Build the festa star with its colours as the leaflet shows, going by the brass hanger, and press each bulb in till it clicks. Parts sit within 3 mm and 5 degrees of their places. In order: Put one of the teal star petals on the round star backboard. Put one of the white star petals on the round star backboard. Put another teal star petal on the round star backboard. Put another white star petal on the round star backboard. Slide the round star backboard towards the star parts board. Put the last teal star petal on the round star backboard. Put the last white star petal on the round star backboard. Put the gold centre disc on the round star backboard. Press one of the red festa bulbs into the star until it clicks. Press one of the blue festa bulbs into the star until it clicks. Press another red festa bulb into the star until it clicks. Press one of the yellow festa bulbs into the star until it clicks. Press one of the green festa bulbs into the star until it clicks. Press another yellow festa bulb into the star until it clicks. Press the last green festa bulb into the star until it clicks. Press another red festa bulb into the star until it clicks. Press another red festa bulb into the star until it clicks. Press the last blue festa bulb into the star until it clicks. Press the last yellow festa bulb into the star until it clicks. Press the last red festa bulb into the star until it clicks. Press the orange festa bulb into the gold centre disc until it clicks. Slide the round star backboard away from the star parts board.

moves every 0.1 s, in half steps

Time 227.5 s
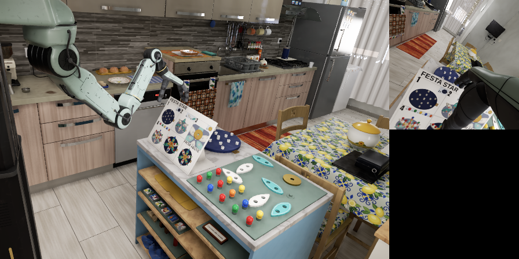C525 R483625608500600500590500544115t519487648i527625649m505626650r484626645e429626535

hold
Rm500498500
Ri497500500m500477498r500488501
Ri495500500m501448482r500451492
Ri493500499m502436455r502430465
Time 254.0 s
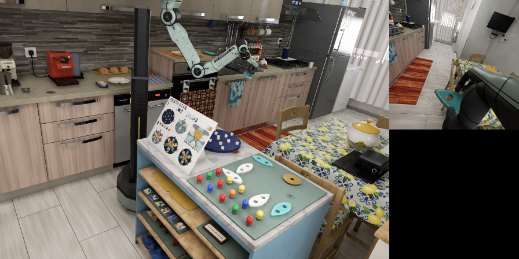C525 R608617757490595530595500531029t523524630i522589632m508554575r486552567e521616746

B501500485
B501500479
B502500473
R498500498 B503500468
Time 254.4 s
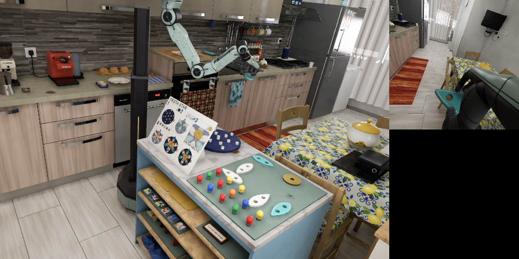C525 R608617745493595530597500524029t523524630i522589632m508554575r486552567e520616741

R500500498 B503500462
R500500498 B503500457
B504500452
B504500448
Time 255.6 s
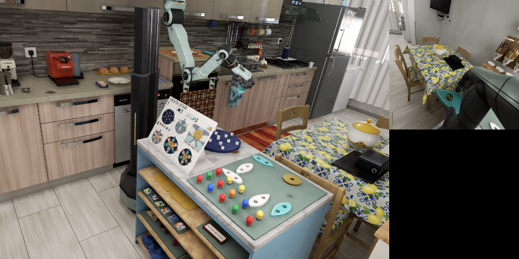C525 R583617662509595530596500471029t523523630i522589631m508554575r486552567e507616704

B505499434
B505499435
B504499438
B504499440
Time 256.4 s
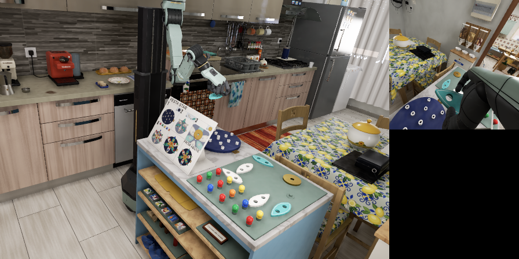C525 R544617618519595525579500439029t523523630i522589631m508554575r486552567e487616685

B503500461
B502500466
R501498501 B502500472
B502500477
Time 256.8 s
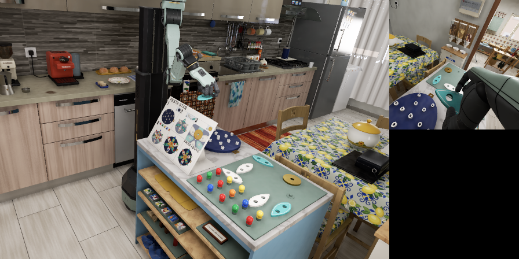C525 R530617609522595523573500431029t523523630i522589631m508554575r486552567e480616681

B501500484
R503500503 B500500490
B501500496
B510500500
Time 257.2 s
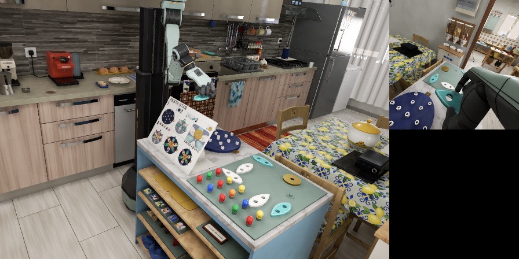C525 R527616607522595522571500429029t523523630i522589631m508554575r486552567e478616680

B523500501
B532500502
B532500503
R505504494t499509498 B524500503
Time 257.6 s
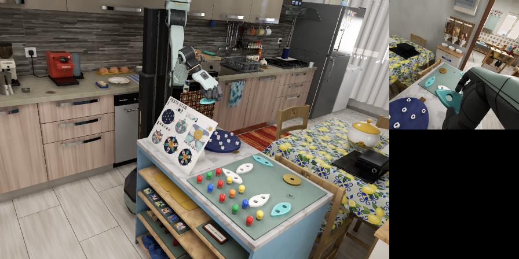C525 R536618596522595522571500429029t523523630i522589631m508554575r486552567e485616671

hold
hold
hold
hold
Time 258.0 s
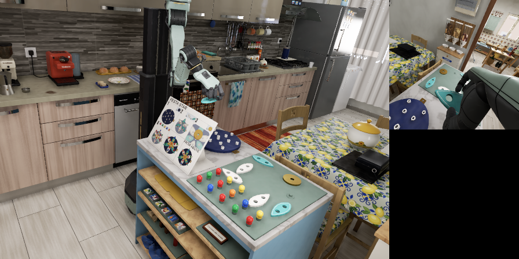C525 R536616598522595522571499430029t522523630i522588631m508554575r486552567e487616668

hold
hold
hold
hold
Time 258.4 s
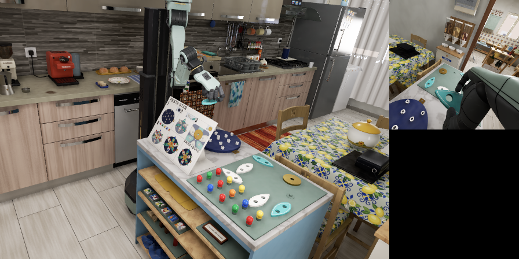C525 R537617596522595522571500430029t522523630i522588631m508554575r486552567e487616668

hold
hold
R517502488500506500500
R533502480500512500500
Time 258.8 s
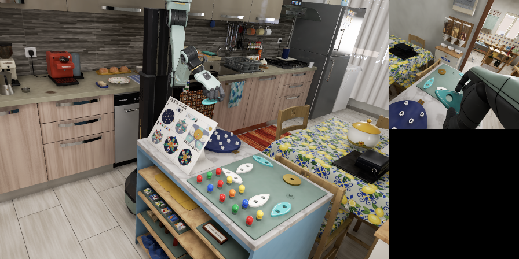C525 R539617595523595521569500427029t522523630i522588631m508554575r486552567e487616668

R542500479500518500500
R546498480499524502500
R546500483499530502500
R548502484500534500500
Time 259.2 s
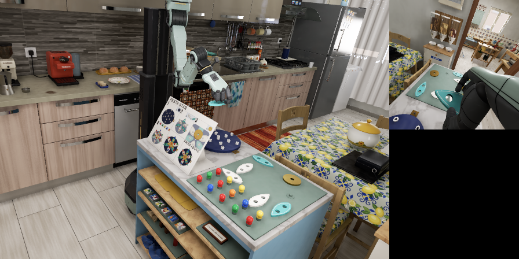C525 R549617590526595517553501415029t522523630i522588631m508554575r486552567e493615669

R543506488500536500500
R535506494499536502500
R530506501497536500500
R526506505497536500500
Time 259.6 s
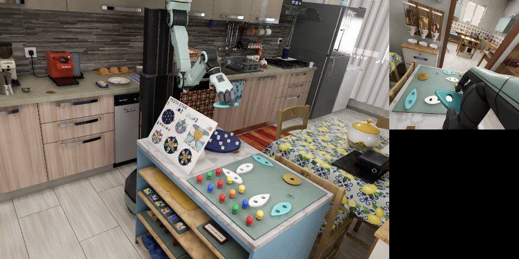C525 R557618589529595509528501404029t522523630i522588631m508554575r486552567e499617673

R522510507499536502500
R521510509500536503500
R517512511499536502500
R513514513499536502500
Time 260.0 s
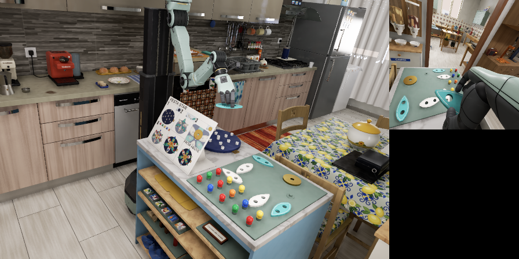C525 R561621590530595501500501400029t522523630i522588631m508554575r486552567e504619679

R512514514502536501500
R510514516502536501500
R509518517499536502500
R508520519499536502500
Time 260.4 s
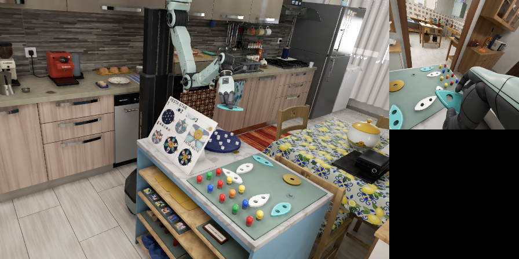C525 R563624594529595492472501404029t522523630i522588631m508554575r486552567e508620684

R507520521502536501500
R505520522502536501500
R503524522502534501500
R503528522502534501500
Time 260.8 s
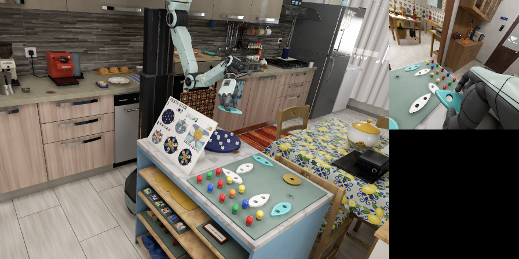C525 R564630598526596486446502416029t522523630i522588631m508554575r486552567e512621688

R500528523502536501500
R500530523502536501500
R500534526502536501500
R500538526502536501500
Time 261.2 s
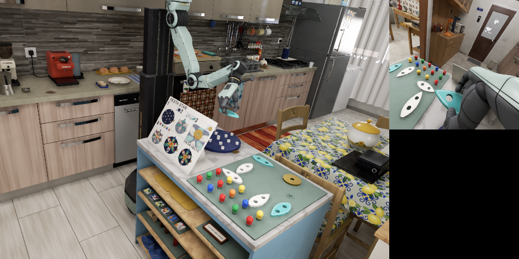C525 R564637603521596480425502434029t522523630i522588631m508554575r486552567e515620691

R497542526502534501500
R497546526502534501500
R496556528502536501500
R496564528502536501500
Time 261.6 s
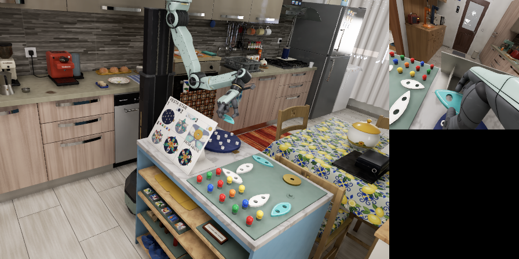C525 R563649609514596475410502457029t522523630i522588631m508554575r486552567e518620693

R495576526503534500500
R495586526501532498500
R495594522500526500500
R495596516502520501500
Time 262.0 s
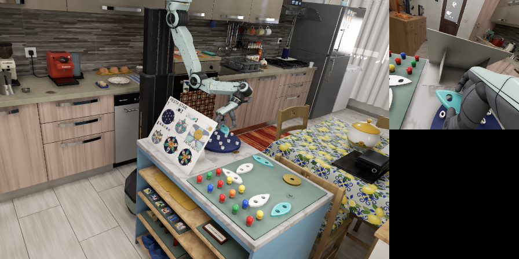C525 R561669614508596473402502479029t522523630i522588631m508554575r486552567e519620694

R496590512503514500500
R499580507501508498500
R500564503
R499548502
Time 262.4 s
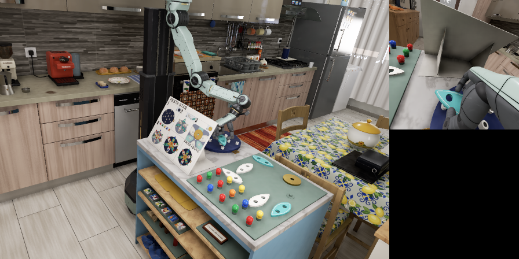C525 R561686616506596473401502484029t522523630i522588631m508554575r486552567e521619693

R499534502
R500522500
R500510500
hold
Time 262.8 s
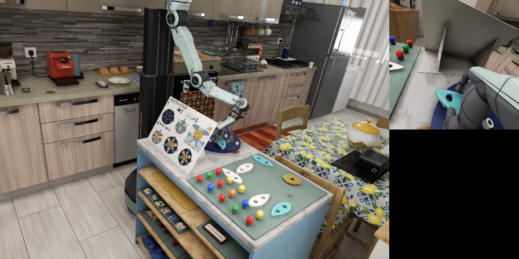C525 R561690616507596473401502484029t522523630i522588631m508554575r486552567e521618692

hold
hold
R506500499501500498500
R510500497502500497500
R508502496
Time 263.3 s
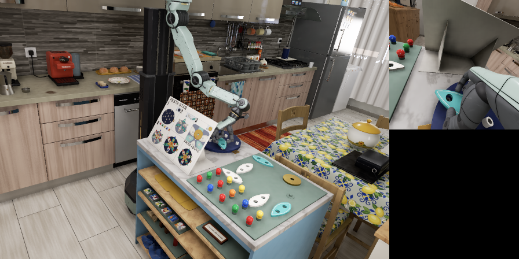C525 R562690615508596474401504484029t522523630i522588631m508554575r486552567e522618692

R503504500
R500504500
R500506500
R500506500
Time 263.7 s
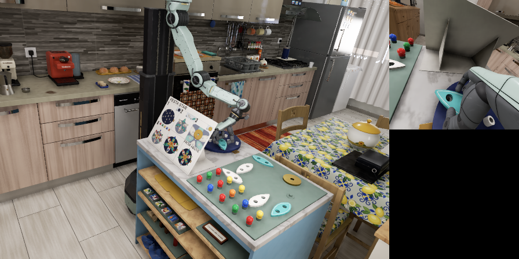C525 R562691615508596474401504484029t522523630i522588631m508554575r486552567e522617691

R500506500
R500504500
R500502500
hold
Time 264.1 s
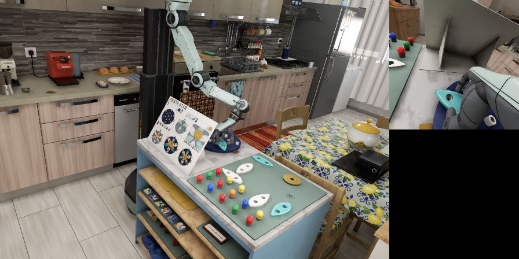C525 R562692615508596474401504484029t522523630i522588631m508554575r486552567e522617691

hold
R500504500
R500510500
R500510500
R500508500
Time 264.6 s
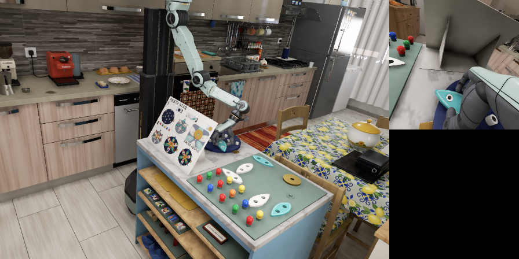C525 R563694615508596474401504484029t522523630i522588631m508554575r486552567e523617691

hold
hold
hold
R499498502t501505499i501495499
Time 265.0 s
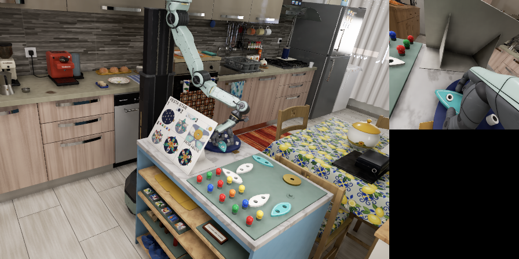C525 R562694615508596474401504484029t522523630i522588631m508554575r486552567e523616691

R499496502t499500500i500499500
R500494500t500499501i500501500
R500492500t499499502
R500490500t500498503i500502500
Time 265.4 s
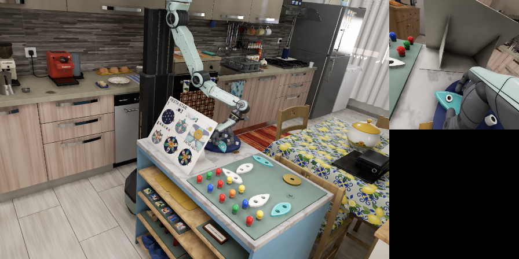C525 R562693615508596474401504484031t521522632i522589631m508554575r486552567e522617691

R500484500t498497505i499505505m500499506r500498505
R501472498t498498503m500498509r500499506
R501462496502496501500t498499501i499502503m500499510r500500508
R504456488502488501500m500500507r500499507
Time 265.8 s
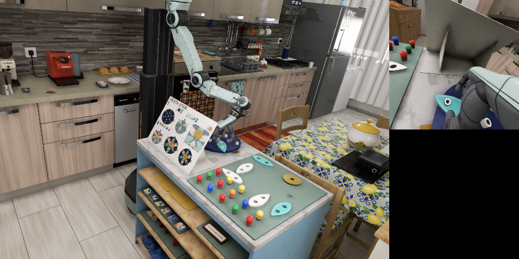C525 R563686615508597475402504482034t519520635i521594636m508552585r487550575e521618692

R508456481502478501500m500500505
R510462475503470502500t501499499m500500503r500498503
R512468471503466502500r500499502
R514472470503464502500t501500500
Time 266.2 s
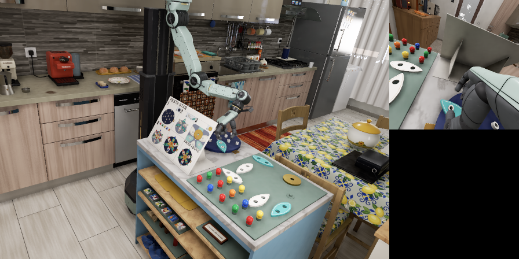C525 R565678609512597480409503459035t520519634i521593636m508552589r487548579e519619692

R515474468503464502500
R515476468503464502500
R514480470503462502500
R514480470503462502500
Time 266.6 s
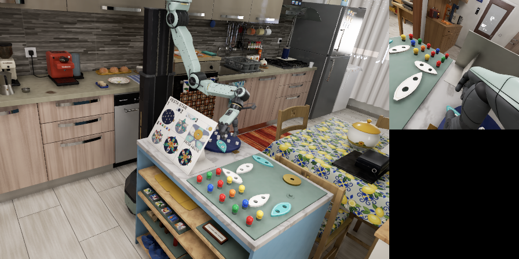C525 R569673602514598488425503434035t520519635i521593636m508552589r487548580e517619691

R514480470502464501500
R515482468502464501500
R515484468500464503500
R515482468500464503500
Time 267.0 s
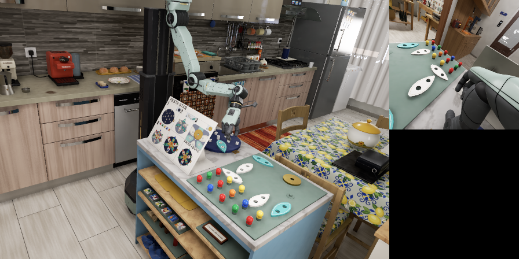C525 R572669596515599493446502416035t520519635i521593636m508552589r487548580e516619689

R514484470500464503500
R514484470500464503500
R515486471502464504500
R514486470502464504500
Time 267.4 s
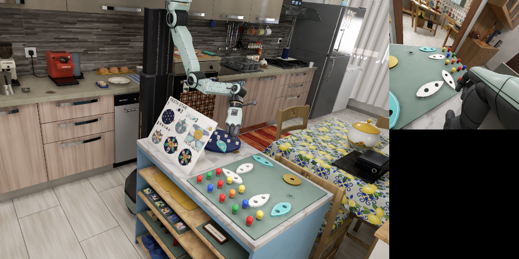C525 R575665589512599499472502404035t520519635i521593636m508552589r487548580e516617685

R516486470500464503500
R516486470498464503500
R515486471498464503500
R514486470500464503500
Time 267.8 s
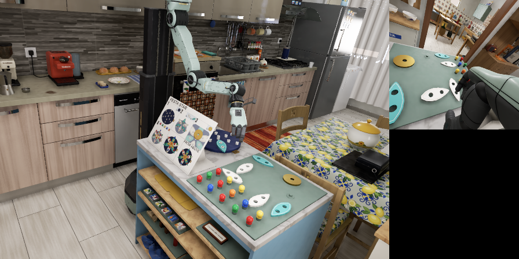C525 R579662582509600501500501400035t520519635i521593636m508552589r487548580e516614679

R514486470500462503500
R515486471498462503500
R515488471498464503500
R515486471498464503500
